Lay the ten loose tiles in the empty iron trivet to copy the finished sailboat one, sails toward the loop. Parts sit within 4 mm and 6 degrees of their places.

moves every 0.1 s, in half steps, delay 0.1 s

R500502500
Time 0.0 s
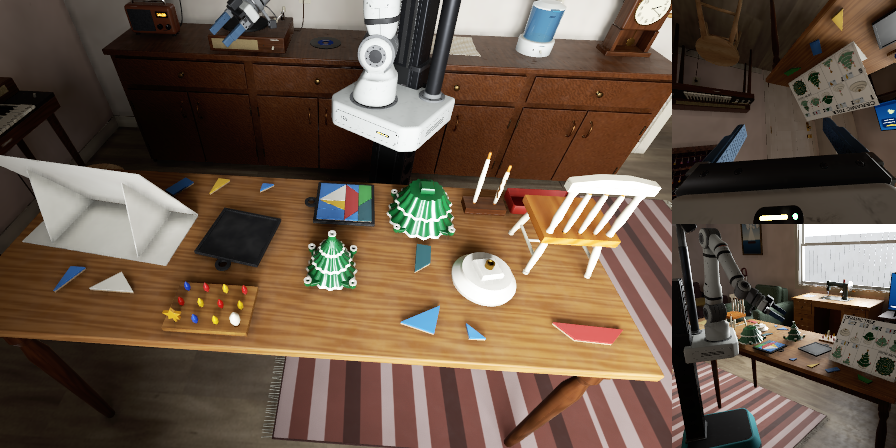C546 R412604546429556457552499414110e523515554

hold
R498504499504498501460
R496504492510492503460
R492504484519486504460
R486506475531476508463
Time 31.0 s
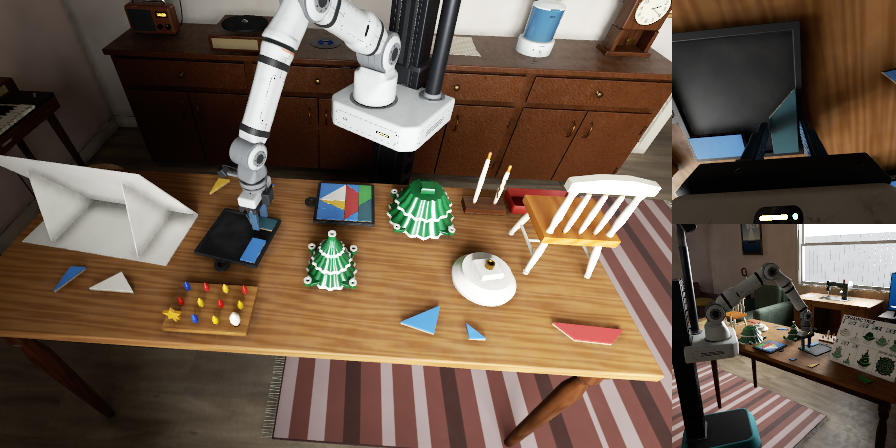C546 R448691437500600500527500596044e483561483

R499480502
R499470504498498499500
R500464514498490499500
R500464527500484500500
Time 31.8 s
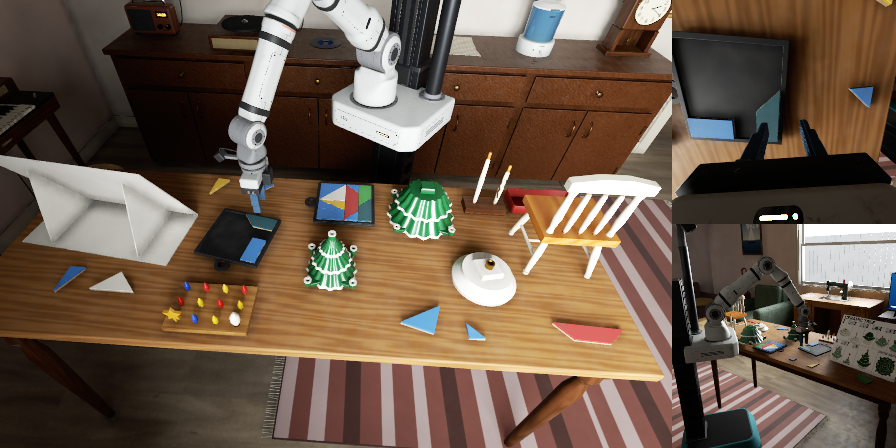C546 R447681448500600500503500600044e484550493

R497500586500446500500
R496502588502446501500
R497506586502448501500
R497510579500452500500
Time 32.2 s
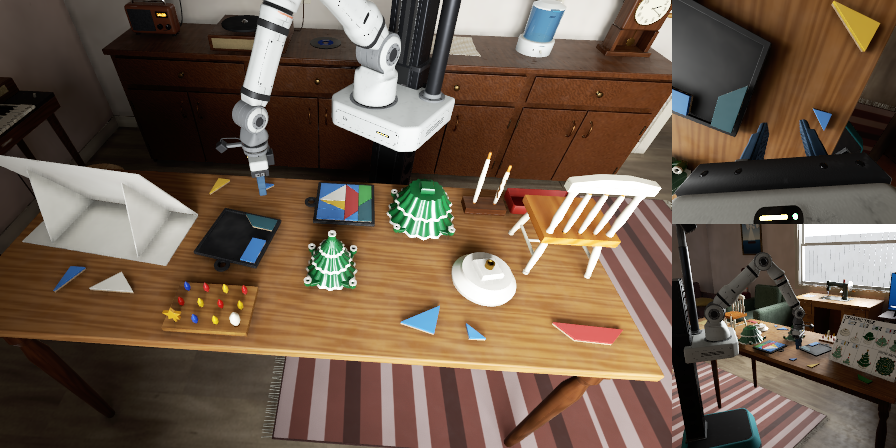C546 R446681466500600500464500593044e482544501

R497518569500460500500
R498526555500468500500
R499530536503478500500
R499530522503488500500
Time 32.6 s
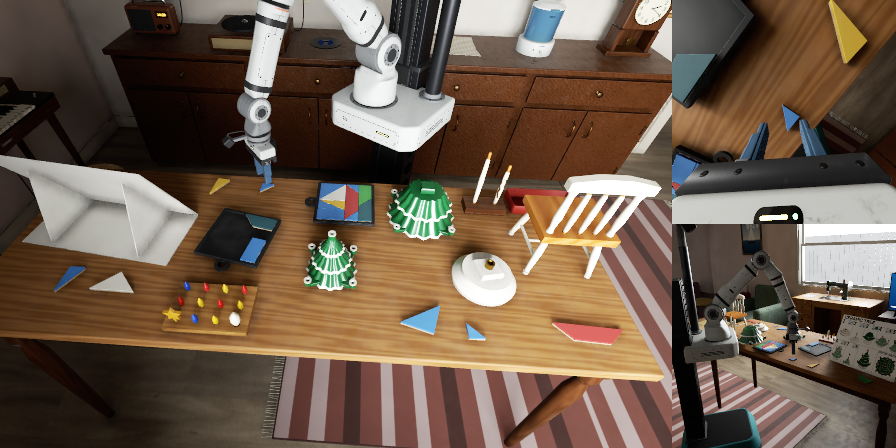C546 R446685480500600500440500580044e478545506

R499522512
R501512506500498500500
hold
hold
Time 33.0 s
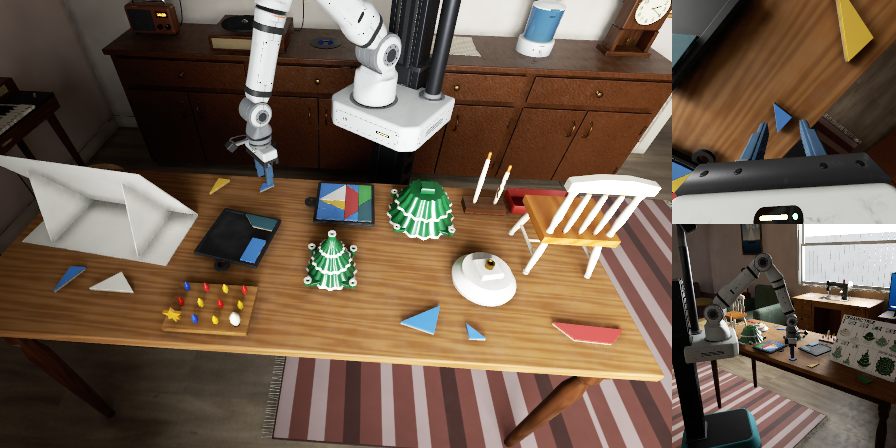C546 R446688482500600500437500578044e476546505

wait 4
R498504499
R497508498
R495514497
R495520497
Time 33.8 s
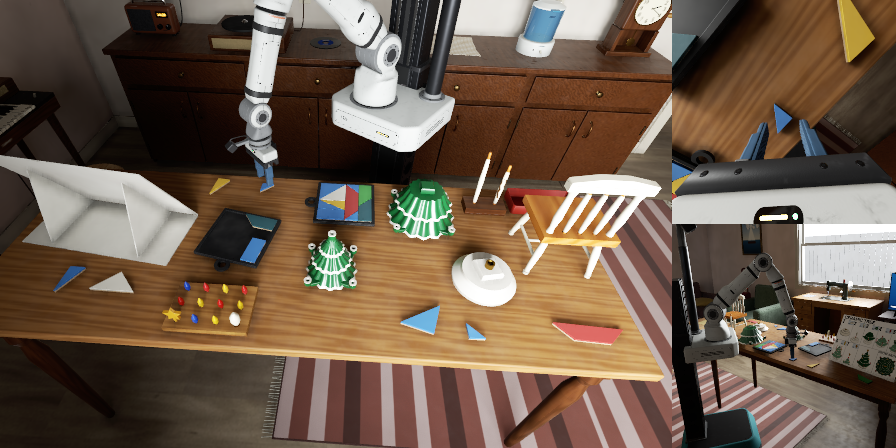C546 R446689482500600500437500578044e475548504

R496524499
R497522500
R500516500
R500510500
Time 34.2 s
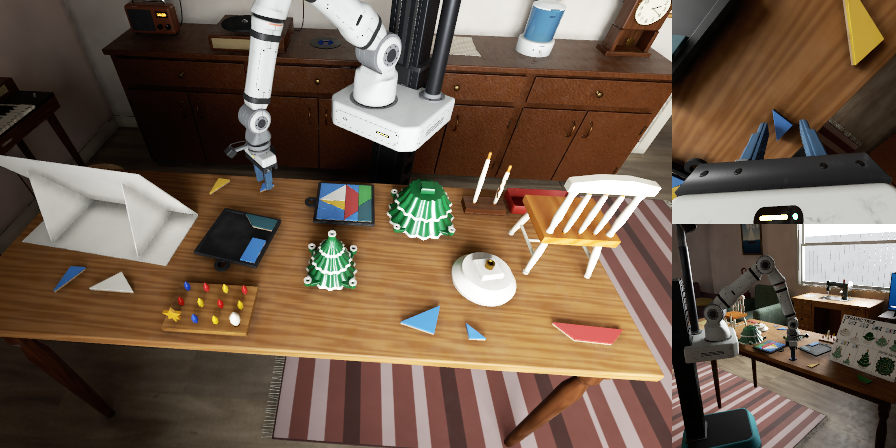C546 R445693481500600501437500578044e473551503

hold
hold
hold
hold
R500506500
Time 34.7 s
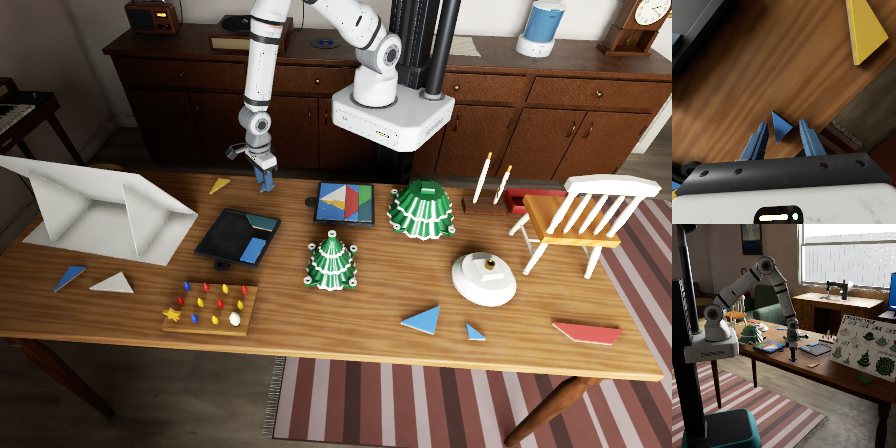C546 R445694481500600500437500578044e473551503

R500510500
R500512500
R500512500
R500512500
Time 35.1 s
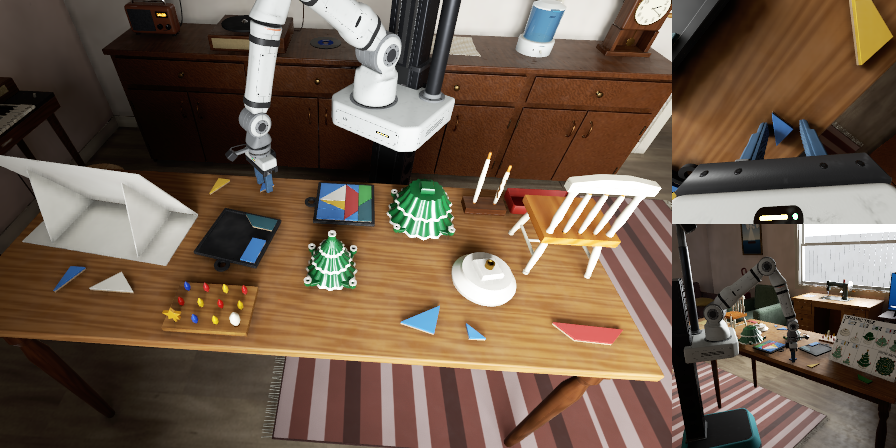C546 R445695481500600500437500578044e472552502

R500502500
hold
hold
hold
hold
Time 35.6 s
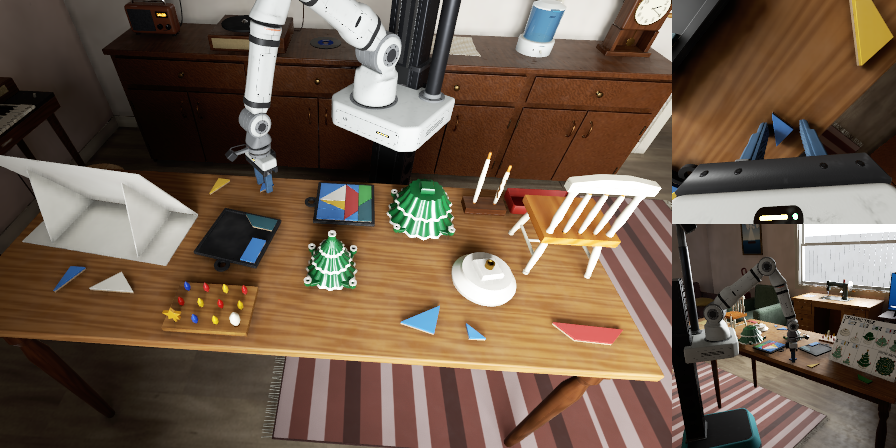C546 R445695481500600500437500578044e472552502

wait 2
R500500500
R500498500
R502496501
R502496501
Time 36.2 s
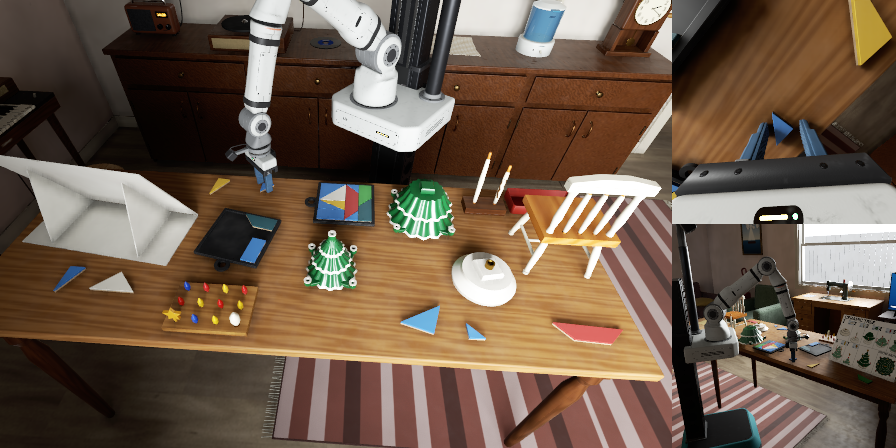C546 R445695481500600500437500578044e472552503

R500498500
hold
R500502500500500500472
R500502500
hold
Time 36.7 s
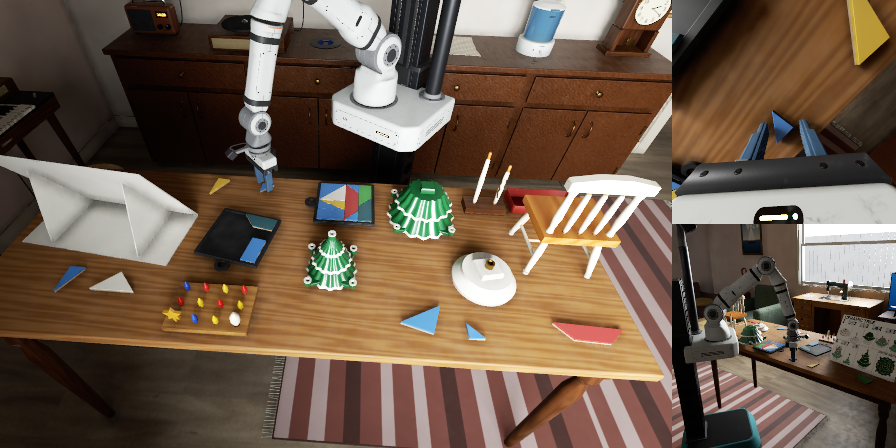C546 R445694481500600500437500578043e473551503

hold
hold
hold
hold
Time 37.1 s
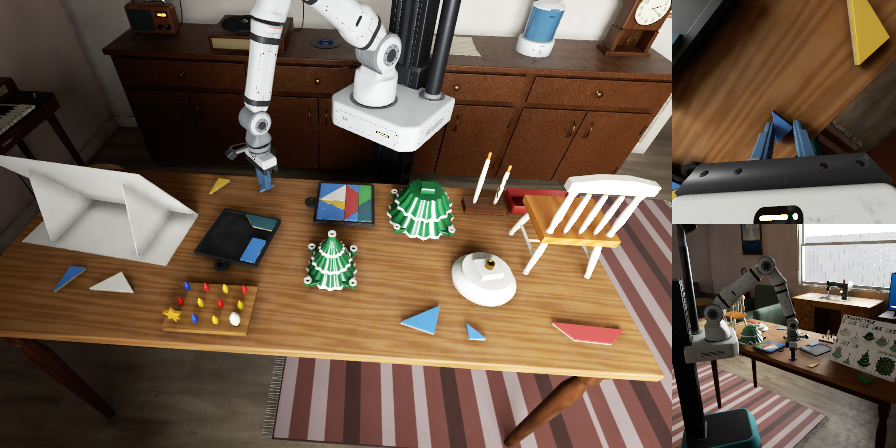C546 R445694481500600500437500578026e473551503

hold
R500496500
R500488500
R501472498
R501456496500504500500
R502448487500512500500
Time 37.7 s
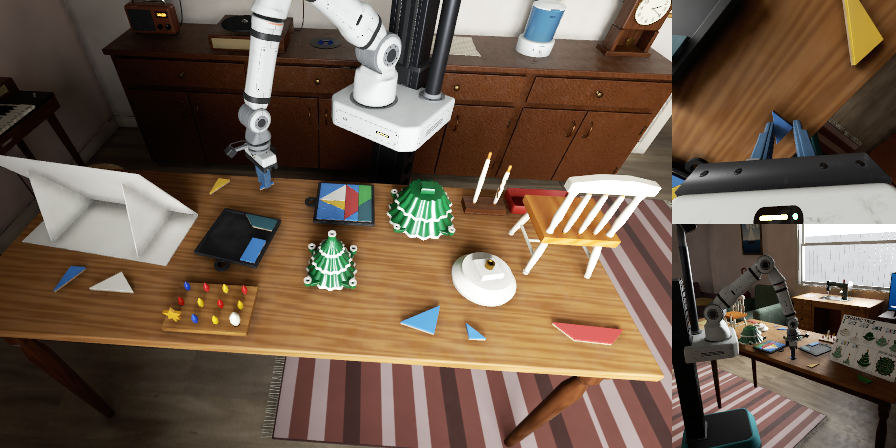C546 R445690481500600500437500578026e476547505

R504450478500520500500
R506466465500530500500
R508482454500540500500
R508494444500548500500
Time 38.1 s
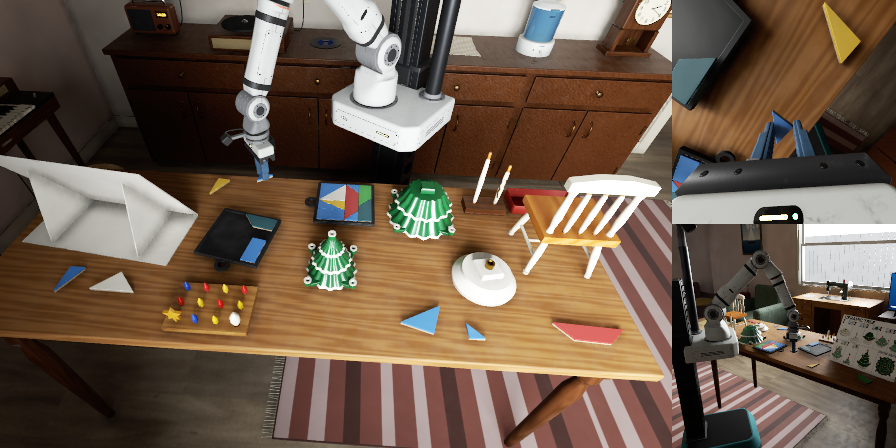C546 R446680475500600500453500588026e481543504

R510500438500554500500
R511502437500556500500
R510502438499558502500
R510502438499558502500
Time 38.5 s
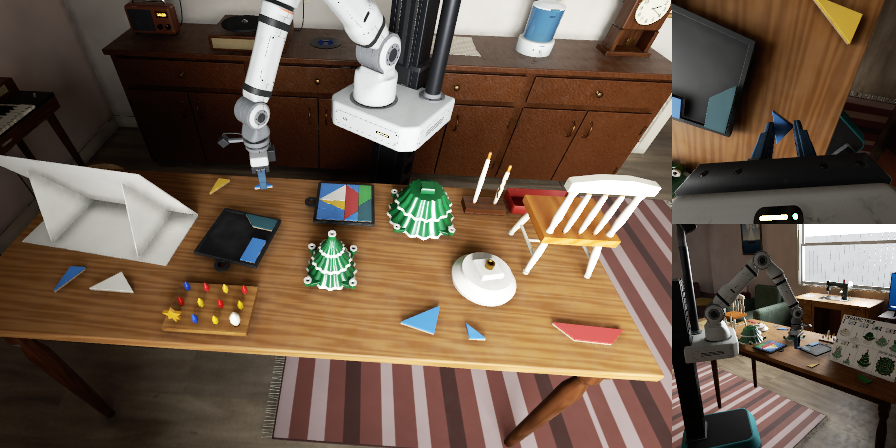C546 R448680462500600501490499600026e484545498

R509502435500558500500
R509504435498560499500
R510504438497560500500
R510502438499560502500
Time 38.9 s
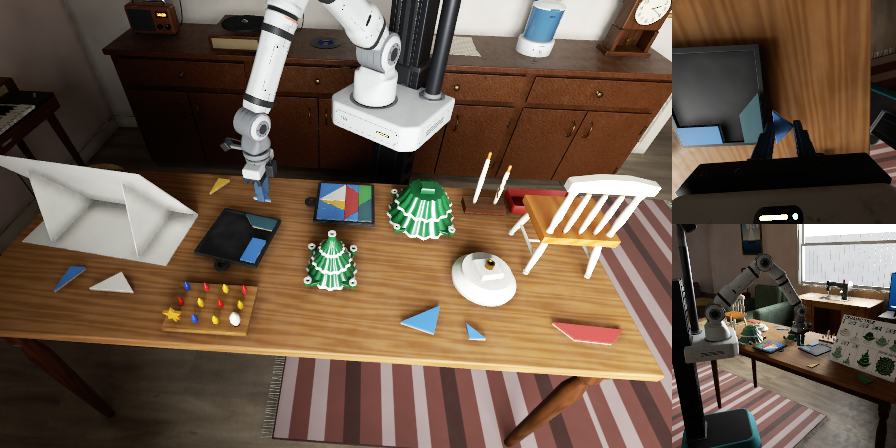C546 R450680449500600500534500594026e486549491

R511502437500560500500
R510506438500558500500
R509510443500556500500
R509518450499548502500
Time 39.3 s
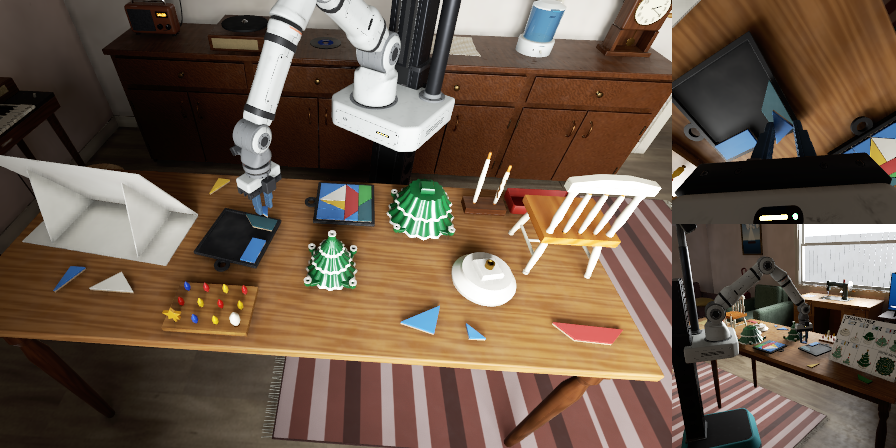C546 R452680435500600501570500571026e488555485

R508528459497540500500
R504532474497528500500
R502530484500516500500
R500522493500506500500
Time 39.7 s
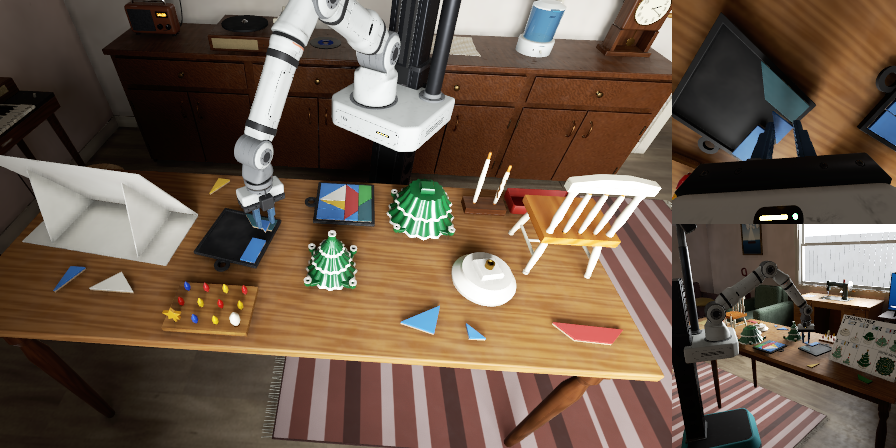C546 R453686428500600500586500550026e488561480

R501512498
hold
R500502500
hold
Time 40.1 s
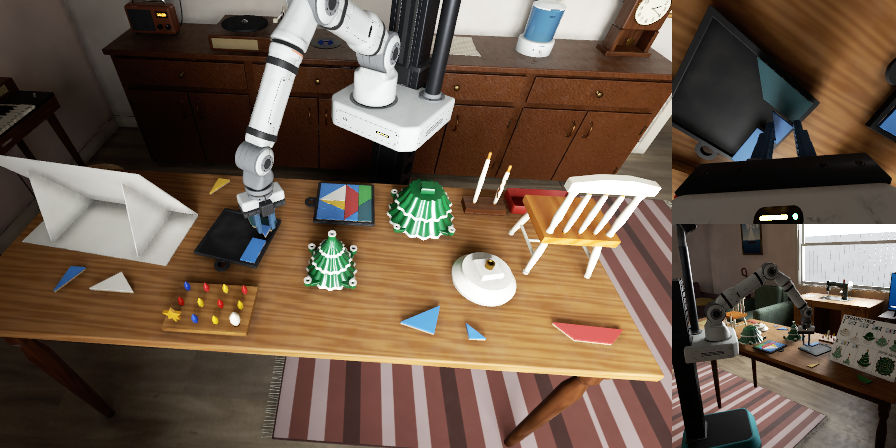C546 R453688427500600500587500549026e488562479

hold
R502502501
hold
hold
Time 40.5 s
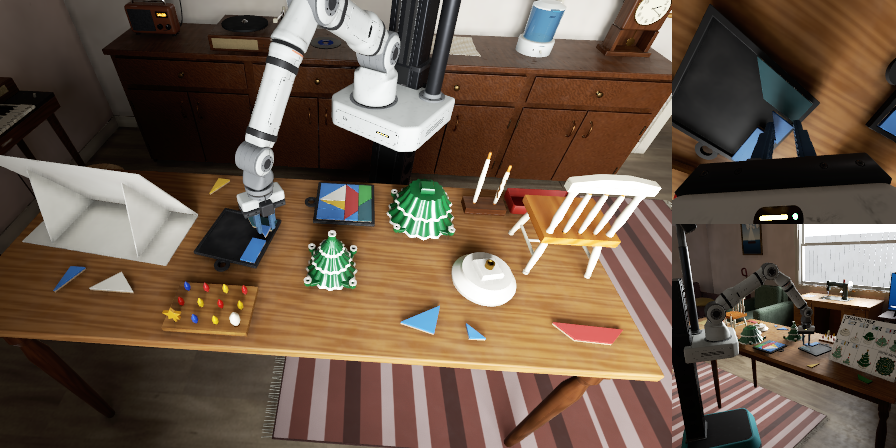C546 R453688427500600500587500549026e488562479

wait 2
R500504500
R497504500500502500500
R497506500
R500506500
R500508500
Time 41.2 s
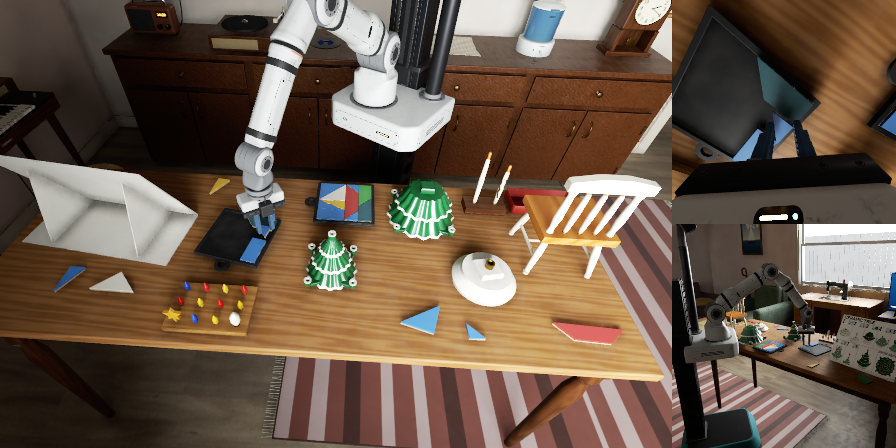C546 R453688427500600500587500549026e487562479

R500508500
R500508500
R502508501
R503504502
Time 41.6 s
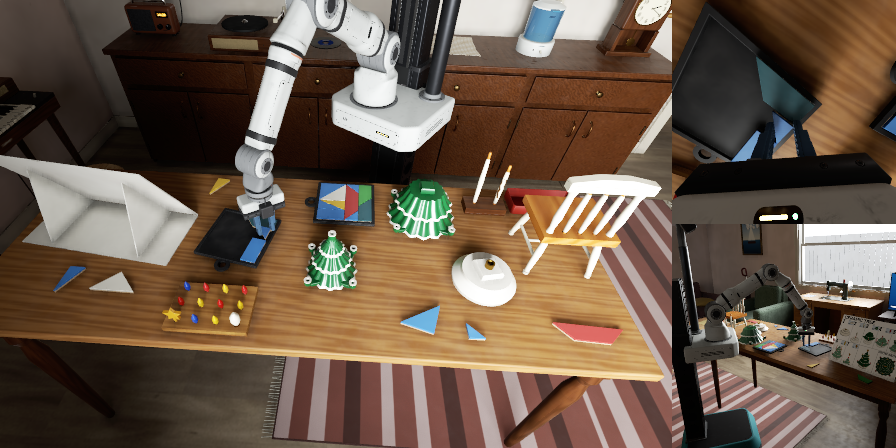C546 R453690427500600500587500549026e487563478

R503502502
hold
R502504501
hold
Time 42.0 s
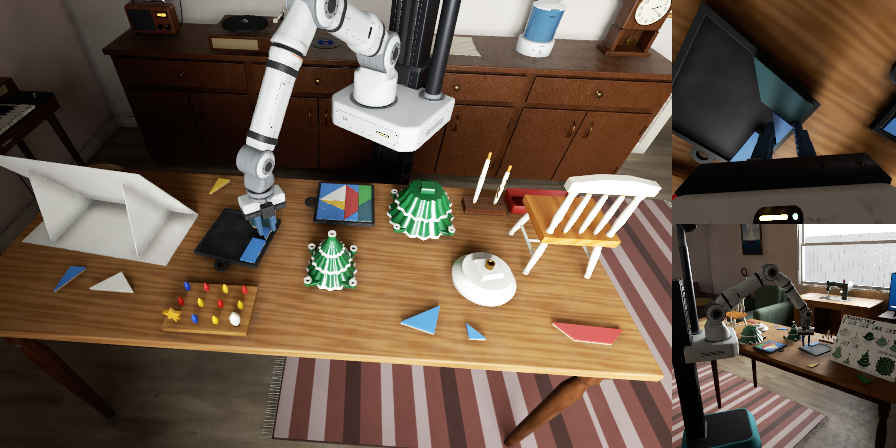C546 R454690428500600500587500549026e487563479

R500502500
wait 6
R500500500500500500510
R500500500500500500506
hold
hold
